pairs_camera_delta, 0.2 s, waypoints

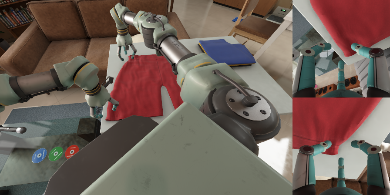R -127 -273 774, 1 56 83, -97 -18 13, 59, tips 0 -38 147, 32 19 147, -32 19 147. L -191 54 555, 1 55 83, 100 -3 1, 60, tips 0 38 147, 33 -19 146, -33 -19 147. Base. Head -41 56. Camera 531, -1 -56 -83

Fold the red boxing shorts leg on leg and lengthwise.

R: position x=+2 y=+6 z=+8 grip=+1 thumb thumb_x=+0 thumb_y=+0 thumb_z=+0 index index_x=+1 index_y=+1 index_z=+0 middle middle_x=-1 middle_y=+1 middle_z=+0 | L: position x=+0 y=+6 z=+9 grip=-1 thumb thumb_x=+0 thumb_y=+0 thumb_z=+0 index index_x=+0 index_y=+0 index_z=+0 middle middle_x=+0 middle_y=+0 middle_z=+0 | base forward=+0 left=+0 turn_left=+0.0
